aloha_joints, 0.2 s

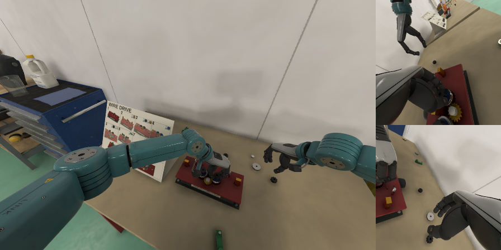R joints -1 81 -5 128 50 -59 46, 409 -370 162, 0 0 -100, 100 0 0, 32, tips 15 23 124, 24 71 125, 6 70 125. L joints 75 -2 -90 70 84 -49 -20, 425 -162 100, 0 0 -100, -3 100 0, 16, tips 16 -30 124, 24 -61 125, 6 -61 125. Torso joints 381. Base. Camera 131 -9 601, 79 -9 -61, -11 -99 0
[1.309, -0.042, -1.568, 1.218, 1.458, -0.854, -0.352, 0.17, 0.016, -0.030, 0.124, 0.024, -0.061, 0.125, 0.006, -0.061, 0.125, -0.019, 1.411, -0.095, 2.239, 0.880, -1.035, 0.807, 0.34, 0.015, 0.023, 0.124, 0.024, 0.071, 0.125, 0.006, 0.070, 0.125, 0.381, 0.000, 0.000, 0.000]

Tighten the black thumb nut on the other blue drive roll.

[1.298, -0.084, -1.528, 1.111, 1.575, -0.929, -0.606, 0.02, 0.019, -0.063, 0.109, 0.021, -0.043, 0.118, 0.005, -0.044, 0.116, -0.019, 1.411, -0.095, 2.237, 0.882, -1.034, 0.806, 0.34, 0.015, 0.023, 0.124, 0.024, 0.071, 0.125, 0.006, 0.070, 0.125, 0.381, 0.000, 0.000, 0.000]
